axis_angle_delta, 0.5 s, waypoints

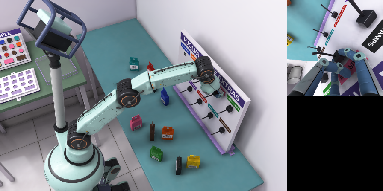R 637 -159 1170, 39 3 -92, 92 -2 39, 29, tips 0 28 103, 17 8 147, -18 8 146. Base. Camera -35 -839 2231, 26 59 -76, 91 -42 -2

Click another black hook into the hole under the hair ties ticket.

position: 0.3 0.0 -0.2; rotation: -0.01 -1.00 -0.03 14.1; gripper: 1.5; thumb: 0.0 0.0 -0.1; index: -0.1 0.2 0.0; middle: 0.4 0.3 0.1
base: 0.0 0.0 0.0
